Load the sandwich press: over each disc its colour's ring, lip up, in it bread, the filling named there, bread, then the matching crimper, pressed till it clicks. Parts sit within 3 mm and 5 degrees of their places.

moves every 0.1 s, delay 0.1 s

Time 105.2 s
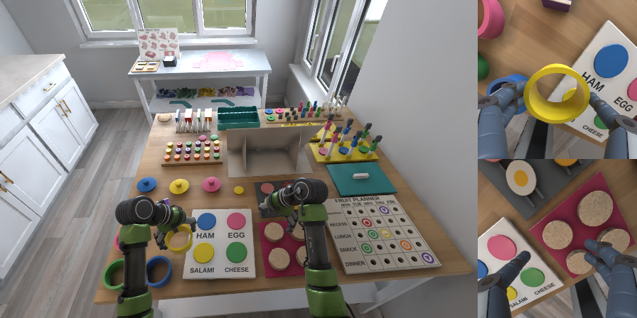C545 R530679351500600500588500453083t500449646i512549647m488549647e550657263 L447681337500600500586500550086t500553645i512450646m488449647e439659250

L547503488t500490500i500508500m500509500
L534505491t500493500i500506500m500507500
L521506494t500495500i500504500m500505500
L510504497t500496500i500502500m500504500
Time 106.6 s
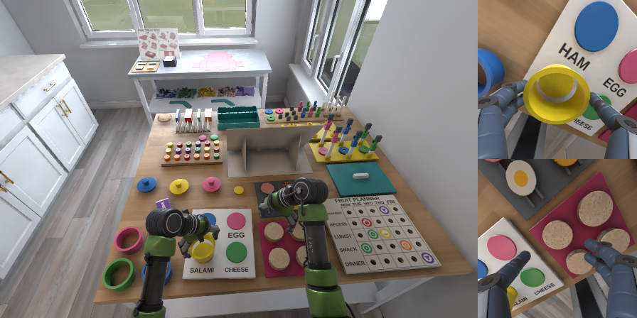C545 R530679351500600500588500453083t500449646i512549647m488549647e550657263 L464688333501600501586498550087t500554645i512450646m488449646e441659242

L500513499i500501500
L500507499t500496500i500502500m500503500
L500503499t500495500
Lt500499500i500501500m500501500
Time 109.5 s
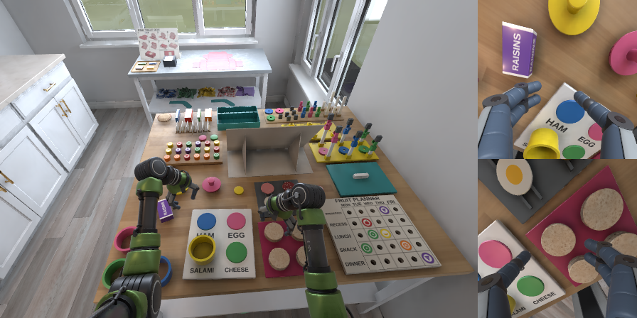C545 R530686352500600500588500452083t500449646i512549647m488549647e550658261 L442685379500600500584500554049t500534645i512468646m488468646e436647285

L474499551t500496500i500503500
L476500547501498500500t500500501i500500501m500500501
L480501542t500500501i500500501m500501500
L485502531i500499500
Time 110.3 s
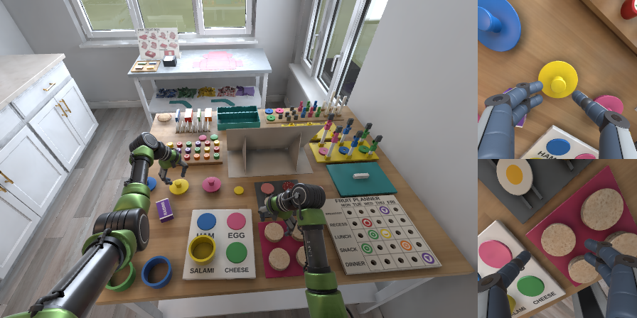C545 R530686351500600500588500452083t500449646i512549647m488549647e550658261 L428686407500600500583500555044t500531646i512470646m488470646e428623312

hold
hold
hold
R501505499500501500500
R502512500500502500500
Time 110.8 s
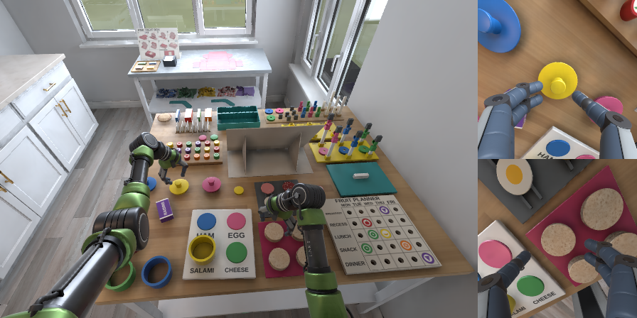C545 R530686351500600500588500452083t500449646i512549647m488549647e550658261 L428686408500600501583500555044t500531645i512470646m488470646e428623313

R502521500500504500500
R502527500500504500500
R501526499
R501520499
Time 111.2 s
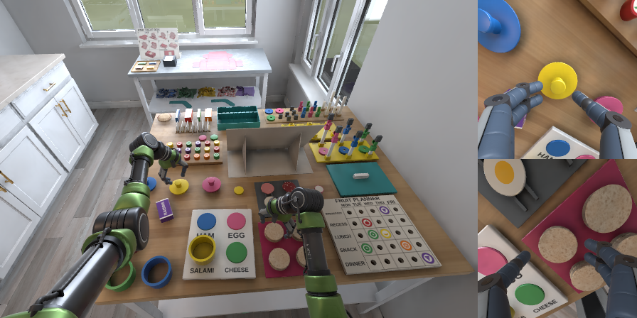C545 R531692352500600500586500449083t500449646i512549647m488549647e550658259 L428686408500600501583500555044t500531645i512470646m488470646e428623312

R501511499
hold
hold
Rt500504500i500496500m500496500
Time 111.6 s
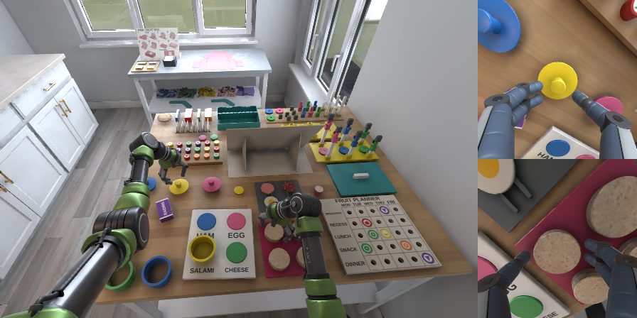C545 R531698352500600500585500448083t500449646i512549647m488549647e550658257 L428686408500600501583500555044t500531645i512470646m488470646e428623312

Rt500511500i500488500m500488500
Rt500511500
Rt500512500i500488500m500488500
Rt500501500i500500499m500499500
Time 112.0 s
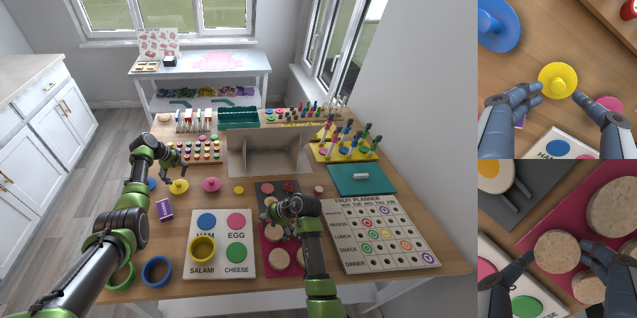C545 R531698352500600500585500448066t500458646i512540647m488541647e550658257 L428686408500600501583500555044t500531645i512470646m488470646e428623313

Rt500504499i500498499m500498499
Rt500505499m500497499
Rt500506499i500496500m500496499
Ri500495500m500495500
hold
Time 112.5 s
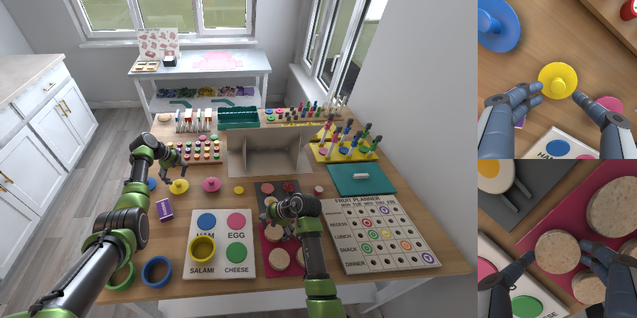C545 R531698352500600500585500448064t500459645i512540646m488541646e550658257 L428686408500600501583500555044t500531645i512470646m488470646e428623313

Rm500495500
hold
R500498499
R500494499
R499487499
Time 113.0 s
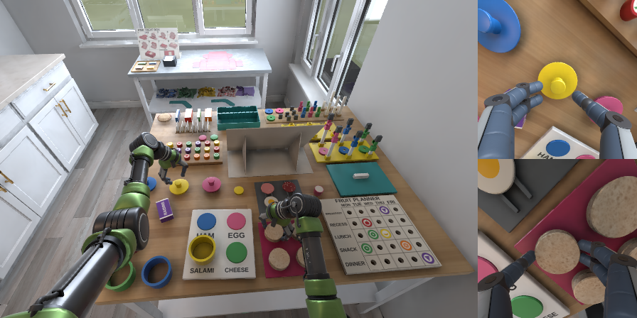C545 R531698352500600500585500448063t500459645i512539646m488539647e550658257 L428686408500600501583500555044t500531645i512470646m488470646e428623313

R493476497500499500500t500506500i500496500m500495500
R485468495500497500500
R471467491500493500500
R459473487500490500500
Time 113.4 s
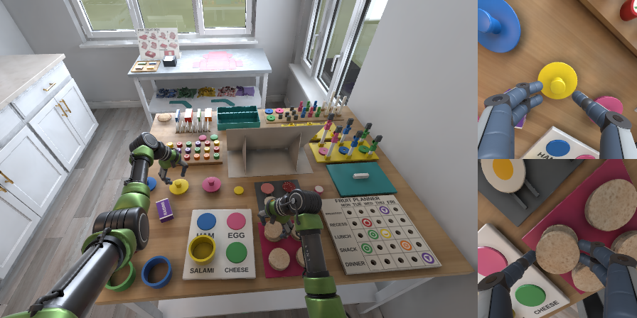C545 R529690351500600500586500449061t500460645i512539647m488539647e550658259 L428686408500600501583500555044t500531645i512470646m488470646e428623312

R449482484500487500500
R445488482500486500500
R442492482500486501500
R442494482500486501500
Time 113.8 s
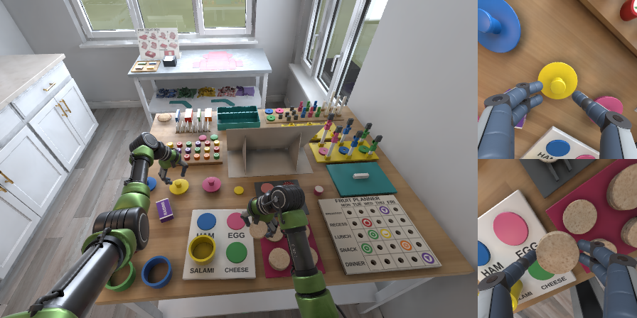C545 R512683346501600500593499462060t500461645i512538647m488539647e547658261 L428686408500600501583500555044t500531645i512470646m488470646e428623313

R442495482500486501500
R442495482500485501500
R441495482500485501500
R442495481500486501500
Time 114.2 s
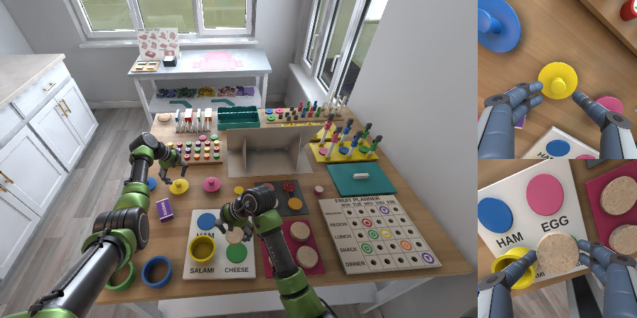C545 R490681340500600500598500480060t500461645i512538647m488538647e542657263 L428686408500600501583500555044t500531645i512470646m488470646e428623313

R446495483500487501500i500495499m500494499
R452496484500488501500
R464497488500491501500
R477497492500494501500
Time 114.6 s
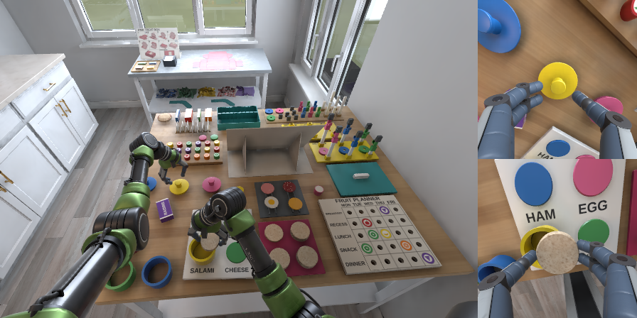C545 R470680334500600500600500497059t500461645i512537646m488537646e535655267 L428686408500600501583500555044t500531645i512470646m488470646e428623313

R489498496
hold
hold
hold
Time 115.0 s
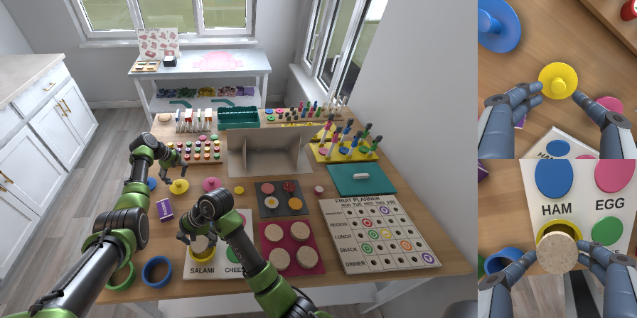C545 R464679332500600500600500502058t500461645i512536646m488537646e532654269 L428686408500600501583499555044t500531645i512470646m488470646e428623312

hold
hold
hold
R502500499
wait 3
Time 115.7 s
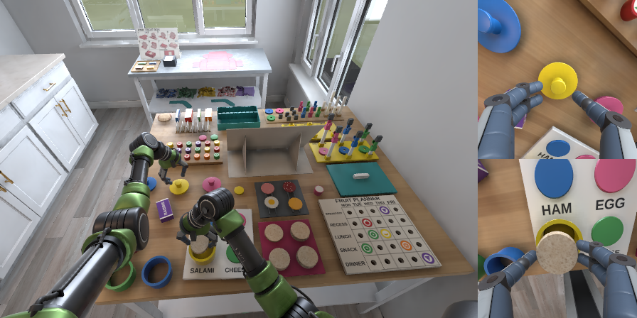C545 R464679332499600500600501502058t500461645i512536646m488537646e532654268 L428686408500600501583499555044t500531645i512470646m488470646e428623312

R502503499
R502508499t500505499i500498500m500497500
R503514500
R503517500
